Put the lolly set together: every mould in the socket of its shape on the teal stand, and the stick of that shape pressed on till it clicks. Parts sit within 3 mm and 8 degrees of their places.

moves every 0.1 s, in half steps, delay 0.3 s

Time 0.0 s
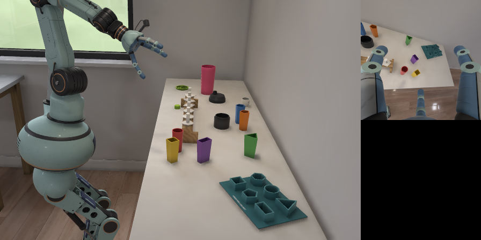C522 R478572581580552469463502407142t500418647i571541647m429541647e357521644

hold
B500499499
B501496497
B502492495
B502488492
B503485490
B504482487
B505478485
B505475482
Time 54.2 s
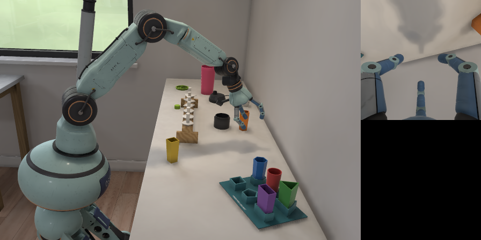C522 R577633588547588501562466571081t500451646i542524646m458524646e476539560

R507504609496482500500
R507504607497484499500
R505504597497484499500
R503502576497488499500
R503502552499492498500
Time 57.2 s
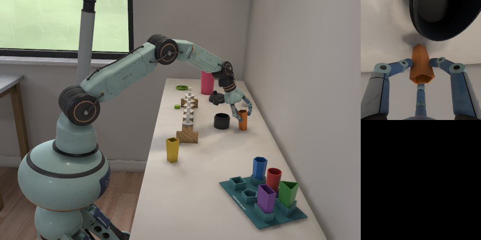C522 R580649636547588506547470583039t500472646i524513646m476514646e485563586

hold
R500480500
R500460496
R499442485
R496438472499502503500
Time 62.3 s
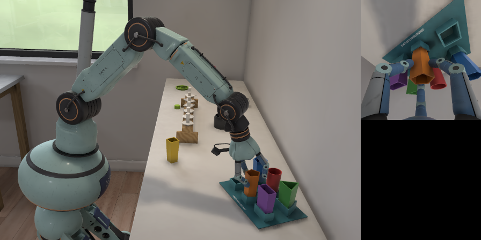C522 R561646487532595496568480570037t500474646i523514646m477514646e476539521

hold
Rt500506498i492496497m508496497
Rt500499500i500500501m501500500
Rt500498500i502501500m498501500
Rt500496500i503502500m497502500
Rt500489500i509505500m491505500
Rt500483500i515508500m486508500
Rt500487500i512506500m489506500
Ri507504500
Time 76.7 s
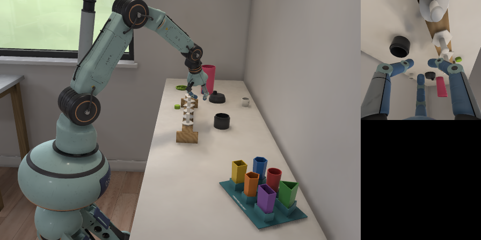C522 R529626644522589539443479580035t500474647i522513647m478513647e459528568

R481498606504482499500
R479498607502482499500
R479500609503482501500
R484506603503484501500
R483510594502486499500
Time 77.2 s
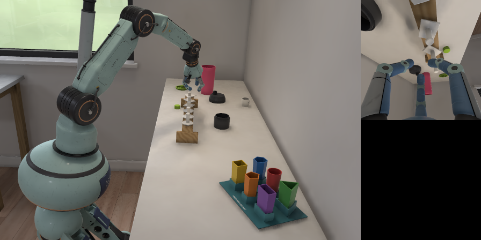C522 R523625674515589543431478569035t500474647i522513647m478513647e462538584

R486516570502488499500
R491520544
R498514518503498501500
hold
hold
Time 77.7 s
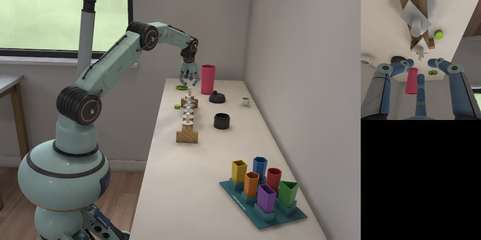C522 R518627700508589545422477558035t500474647i522513647m478513647e465554601

hold
R502512499
R503526497
R504540494
R503548497t500502500i499500500m501500500
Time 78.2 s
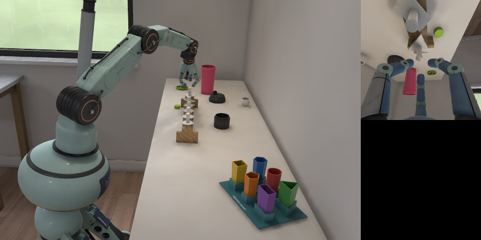C522 R518629702507588546422476558035t500474647i522513647m478513647e465557603

R500542500t500505498i494497498m506497498
R500532500t500503500i497498500m503498500
R500514500t500506498i493496497m507496497
Rt500499501i501500501m499500501
Rt500505498i493496497m506496497
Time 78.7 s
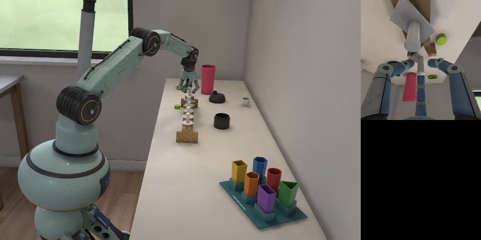C522 R518639701507588546422476558032t500476646i521512646m479512646e467560604

R500500500t500503501i498499501m502499501
Rt500501500i500500501m500500501
Rt500502499i497498499m504498499
Rt500510495i487492493m514492493
Rt500515493i481489489m519489489
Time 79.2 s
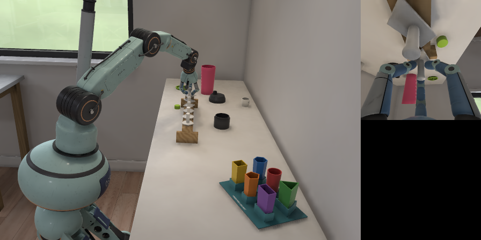C522 R518641701507588546422476558019t500482645i514508645m485509645e467560604

Rt500512495i485492491
hold
hold
R499480498
R501458497
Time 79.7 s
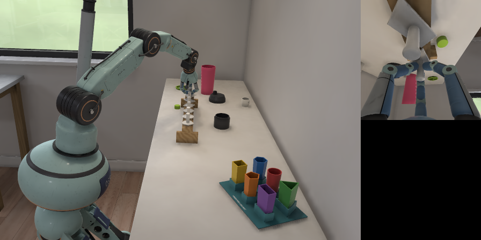C522 R518641701507588546422476558010t500486644i511506644m489506644e467560604

R502436495
R502428493
R504438488500502500500
R508456476500506500500
R517468449499512503500
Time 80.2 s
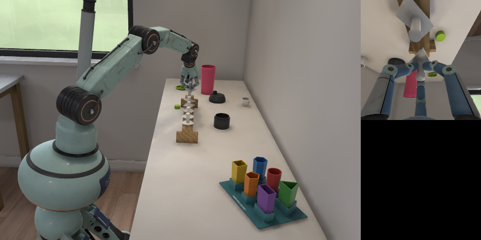C522 R519630700507588546422476558010t500486644i511506644m489506644e466557603

R523476420499518503500m514493492
R529482403499524503500
R530488399499526503500
R531492396497526503500
R531494396497526503500
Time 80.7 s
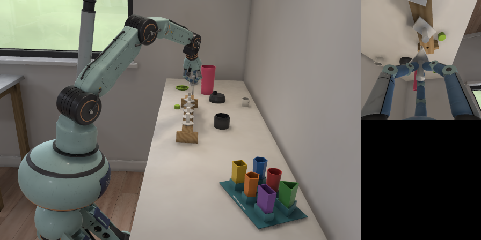C522 R523620687512589545429476566010t500486644i511506644m489506644e464546594

R533496395497526503500
R533496395497526503500
R531494396497526503500
R531496396497526503500
R533496395499526503500
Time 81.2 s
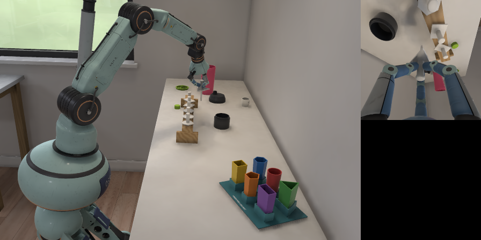C522 R532618658520589540448475582010t500486644i511506644m489506644e462534577

R533496395499528503500
R531496396497528503500
R531494396497526503500
R531494396498526501500
R531496396498528501500
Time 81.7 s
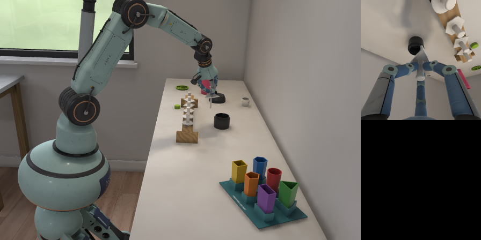C522 R541617629527590534472474592010t500486644i511506644m489506644e459527563

R533496395496528501500
R533496395497528503500
R533496395496526501500
R531496396496526501500
R531496396498528501500
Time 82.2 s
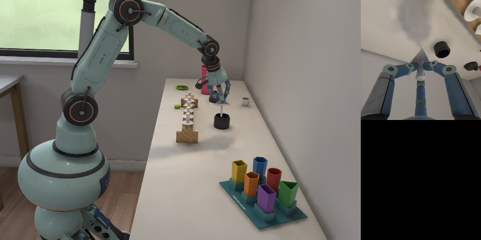C522 R550616599533591525496475597010t500486644i511506644m489506644e456524554

R533496395498528501500
R533496395496528501500t500511494i486492491m514494492
R531496396496528501500
R532496398496528501500
R531496396496528501500
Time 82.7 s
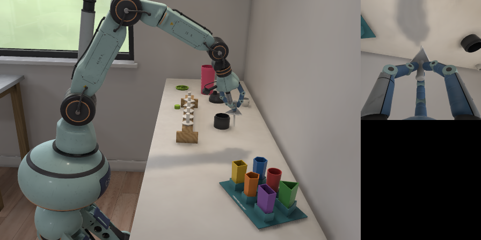C522 R559615570536592515522476595010t500486644i511506644m489506644e457523548

R533496395498528501500
R531496396498528501500
R532496398496526501500
R532496398496526501500
R532496398496528501500
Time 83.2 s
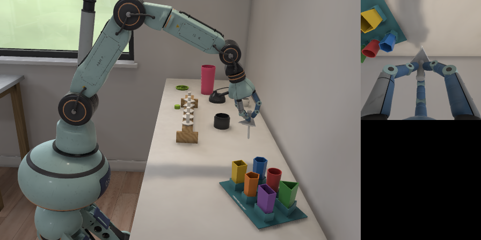C522 R568614541537593504546478586010t500486644i511506644m489507644e462526542

R533496395494530502500
R533496395497528503500
R532498398497528503500
R533500395496528501500
R532502398496526501500
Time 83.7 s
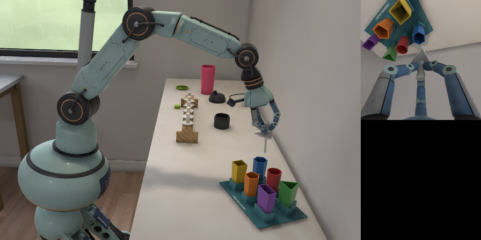C522 R576612512534594492567482571010t500486644i511506644m489507644e471533534

R531506402495526504500
R530510409495526504500
R522518434496518501500
R512520459497512499500
R505512481
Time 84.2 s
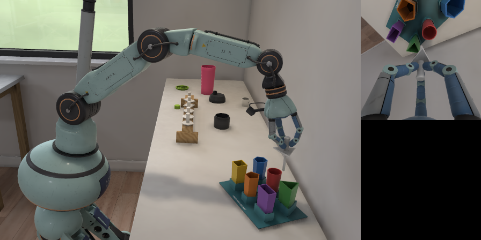C522 R585613484527594481584486552010t500486644i511506644m489507644e484548523

hold
hold
hold
hold
R504512499504500505500
R509528496507502508500
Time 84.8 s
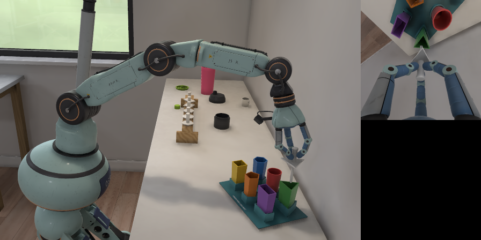C522 R588616476526594478588487546010t500486644i511506644m489507644e490557518

R510548494507502506500
R507558497506502504500
R504556499
R502552499
R500538500
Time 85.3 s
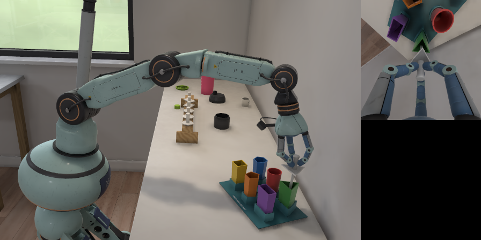C522 R589623475522596482589488544010t500486644i511506644m489507644e494565516

R501526502
R501518502
R500520500m513494494
R500526500
R502532499
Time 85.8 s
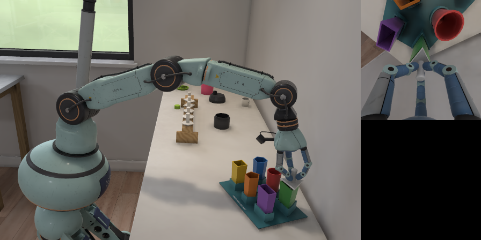C522 R590634475521596483589488544010t500487644i511506644m489506643e495568515

R502532499t500509496m514491491
R502528499
R503518501
R502506499
R502498499
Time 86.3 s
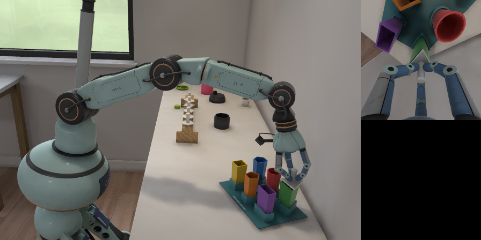C522 R589635475522596482589488544009t500488643i510507642m489507644e495568515

R502492499
R502492499
hold
hold
R500484500
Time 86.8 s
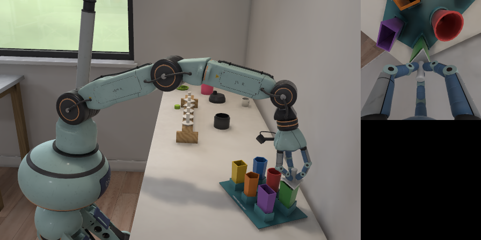C522 R590633475521596483589489544010t500487644i511507643m489506644e495568515

R500470500
R500464500
R500470500
R500482500
R500494500t500511495m514493492
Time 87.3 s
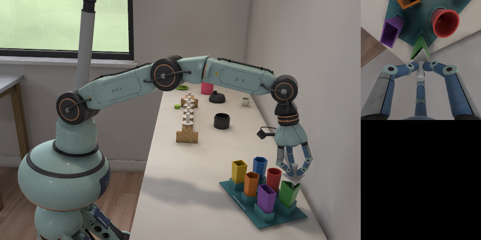C522 R590629475521596483589489544010t500487644i511507643m489506644e495568515

hold
hold
R503504497502498506500
R503508497504498509500
R501512497504498509500e533622479
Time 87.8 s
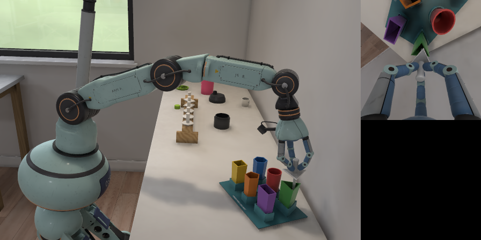C522 R590625475521596483589489544010t500487644i511507643m489507644e495568515

R496508501e526600484
R496506501e509542495
Re503508497
hold
hold
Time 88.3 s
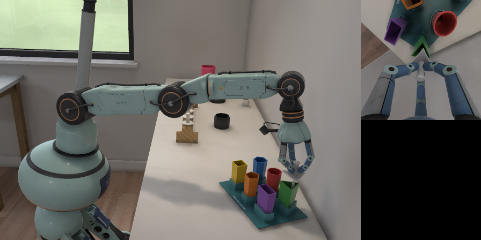C522 R590627475515598485589493545010t500487644i511507643m489507644e501588512

hold
hold
Ri486492492
R498500501
hold
hold
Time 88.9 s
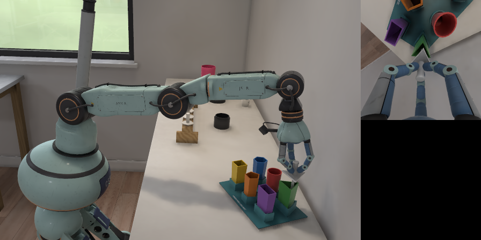C522 R590627475516598485589493545010t500487644i511507643m489507644e501589512

hold
hold
R498500501 B501500500
R496500500 B502500500
B502500500
hold
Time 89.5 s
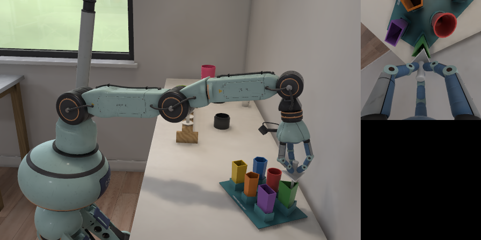C522 R589627475516598485589493545010t500487644i510507643m489507644e501592511

hold
R498490501
R496480501
R494468502
R493464503
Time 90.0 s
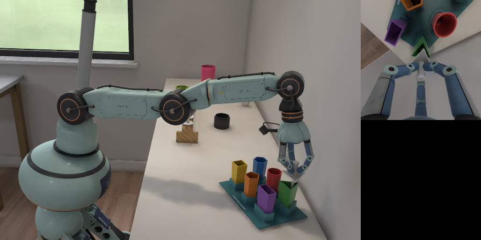C522 R590627475515598485589493545010t500487644i510507643m489507644e502594511

R491464504
R491468504
R493476503
R496486501
R498494501
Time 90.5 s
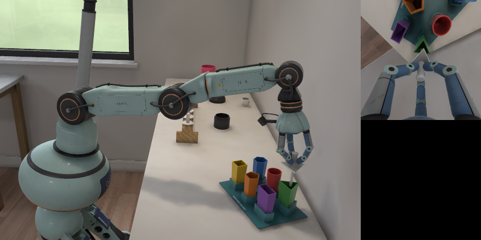C522 R588619475516598485589493545010t500487644i510507643m489507644e502589511

hold
R500500500
hold
hold
hold
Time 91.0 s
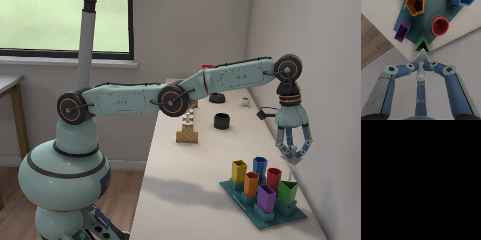C522 R587615476516598485589493545010t500487644i510507643m489507644e501588512

Rt500510494i485491491m513492492
hold
R502502499
hold
hold
R500498500
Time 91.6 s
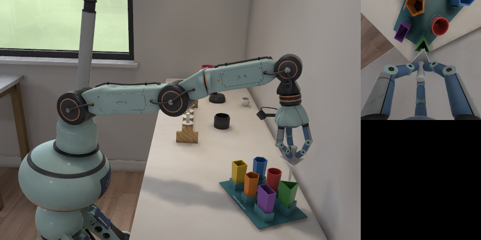C522 R587615476516598485589493545009t500487644i510507643m488506644e501587512

hold
Ri487490491m514494492
R499498498
R497498497501500502500
R492498497501498504500e483438506
R489496498501498504500e478422509
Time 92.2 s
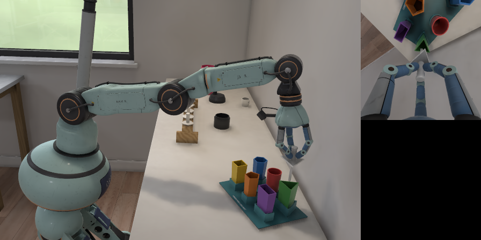C522 R587615476516598485589493545009t500487644i510508643m488506645e501586512

R483496500503498501500
R481498501503498501500
R481500501
R488500502501500502500
hold
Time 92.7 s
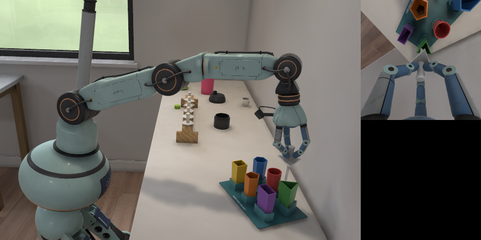C522 R584615475513598487588494546009t500487644i510507643m488506645e496571513

R500500500
hold
hold
B501500500
B508500500
B517500500
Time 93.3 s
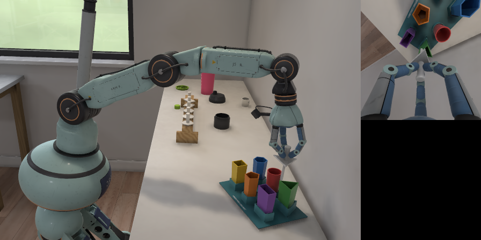C522 R582615475512598487588495546009t500487644i510507643m488506645e494564514

B521500500
B514500500
Ri487489491m515495492
hold
hold
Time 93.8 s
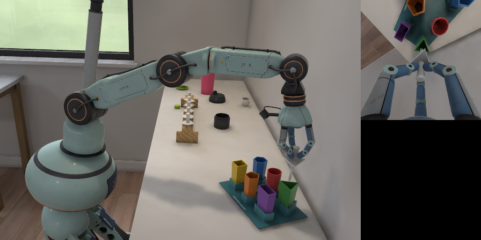C522 R589616475512598487588495546009t500487644i510507643m488506645e499564514

hold
hold
hold
hold
hold
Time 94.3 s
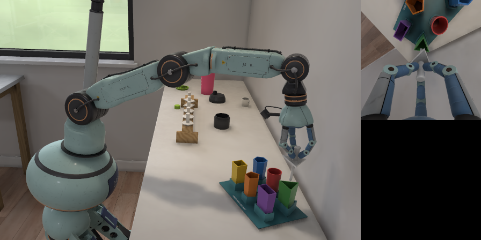C522 R589615475512598487588495546009t500487644i510507643m489507645e500564514

hold
R500518500500498500500
R500540500501494497500
R500560500501494497500
R500568500501494497500
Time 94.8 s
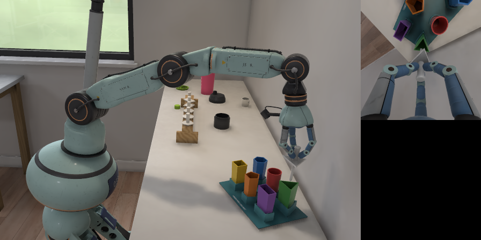C522 R589616475513598487588495547009t500487644i510507643m489507645e501564514

R501562502
R498548501
R500530500
R500520500
R500520500
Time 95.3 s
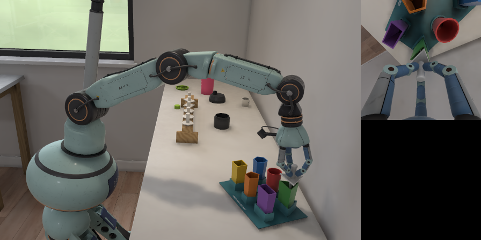C522 R589632475515598489586493551009t500487644i510507643m489507645e499562514

R500520500
R500524500
R500528500
R502528499t500509496i487491493m514491491
R502526499
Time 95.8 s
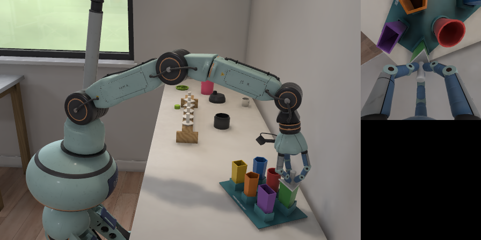C522 R589636475515598489586492551009t500488643i510507643m489507644e500563514

R502512499
R502500499
R502492499
R502486499
R500486500
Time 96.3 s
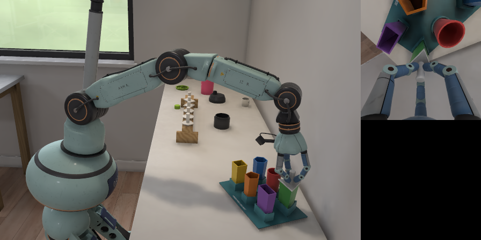C522 R588636476515598489586493551009t500487643i510507643m489506644e500562514

hold
hold
hold
R500508500
R500516500
R500516500
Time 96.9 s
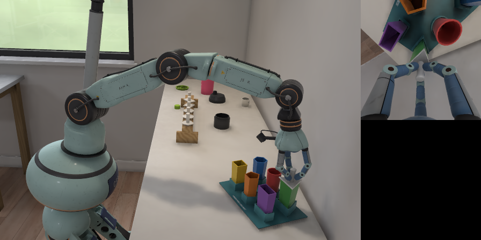C522 R589634476515598489586493551010t500486644i510507644m488506644e500562514

R500510500t500508496i490494494m511494494
Rt500503499i497498498m504498498
Rt500499500i501500500m499501500
Rt500496500i503501500m497502500
Rt500495500i504502500m496502500
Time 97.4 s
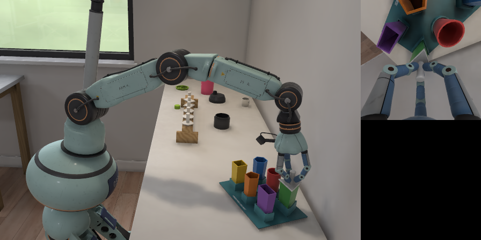C522 R589636476515598489586493551010t500487644i510507643m488506644e500563514

hold
Ri503502501
Rt500498501i504502502m497502501
R500498500t500496502i505502502m497503501
R500482500t500496502i505502502m497503502
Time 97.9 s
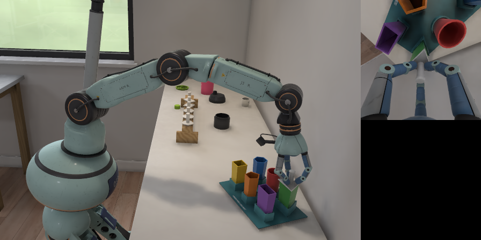C522 R589637475515598489586493551019t500482644i514509643m484508645e500563514

R500462500t500495501i505502501m496503501
R495452508500498500500t500496501i504502501m496502501
R489452521499496498500
R477458547501494497500
R465468571500490496500
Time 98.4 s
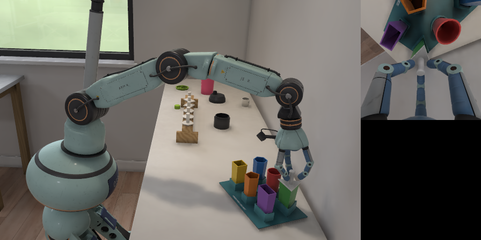C522 R589631476515598489586493551031t500476646i520512646m480512646e499562514

R457480585500488496500
R454488593500488496500
R452494593501488497500
R452496593501486497500
R453498595503486497500
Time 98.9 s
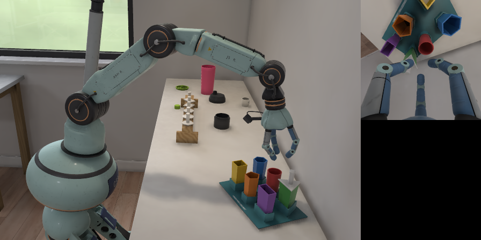C522 R580623493520598490581489558035t500474647i522513646m478512646e489544523

R453500595503488497500
R452502593501488497500
R452500593501486497500
R454500593500486496500
R455500594500486496500
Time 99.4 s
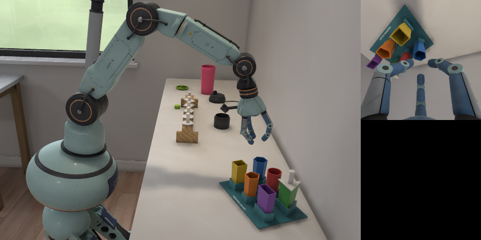C522 R567622519525597494573486567035t500474647i522513646m478513646e474529535

R453500595501488497500
R453500595501488497500
R453502595501486497500
R453502595501486497500
R455500594501488497500
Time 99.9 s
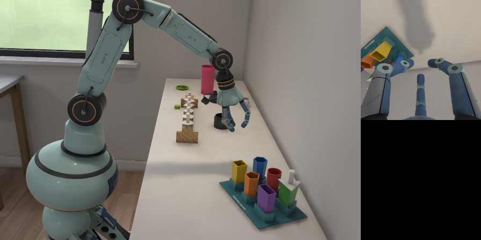C522 R554622545529596497563483576035t500474647i522513646m478513646e461521542

R455500594501488497500
R453502595500486496500
R451502596500486496500
R452502593501486497500
R453502595499486498500
